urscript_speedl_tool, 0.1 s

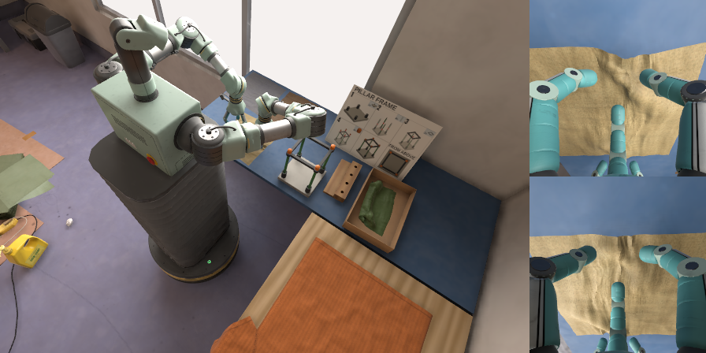R 63 1039 861, 0 100 0, -94 0 -35, 53, tips 0 -35 147, 31 18 147, -28 17 147. L -71 1039 970, 0 100 0, 16 0 99, 52, tips 0 36 147, 30 -17 146, -27 -15 147. Base. Camera 1875, 6 85 53, 100 -7 0

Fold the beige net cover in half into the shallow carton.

speedl(in_tool([0.009, -0.007, 0.016, 0.00, 0.00, 0.00]), a=5) # right
rq_move(141) # right
set_thumb([0.000, 0.000, 0.000]) # right
set_index([0.000, 0.000, 0.000]) # right
set_middle([0.000, 0.000, 0.000]) # right
speedl(in_tool([0.009, 0.003, 0.017, 0.00, 0.00, 0.00]), a=5) # left
rq_move(141) # left
set_thumb([0.000, 0.000, 0.000]) # left
set_index([0.000, 0.000, 0.000]) # left
set_middle([0.000, 0.000, 0.000]) # left
set_base([0.000, 0.000, 0.00])
